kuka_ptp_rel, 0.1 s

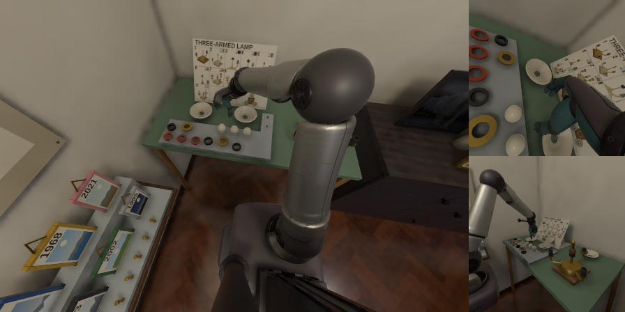R joints -20 29 7 92 27 29 -47, 548 293 894, 0 -1 -100, 62 78 -1, 66, tips 15 6 124, 24 87 125, 6 87 125, -10 40 66, -22 39 59. Torso joints 558. Base. Camera 8 164 1426, 49 7 -87, 14 -99 0

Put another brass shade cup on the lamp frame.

PTP_REL {A1 -1.84, A2 1.74, A3 0.57, A4 -2.00, A5 -0.67, A6 0.52, A7 0.76}
GRIP(66.2)
